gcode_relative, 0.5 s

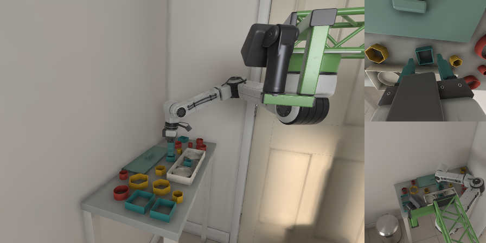R 822 -160 53, 0 0 -100, 25 -97 0, 58. Camera 509 640 434, 30 -92 -25, -95 -32 4

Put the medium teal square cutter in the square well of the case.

G91 G1 X-0.1 Y0.0 Z-18.6
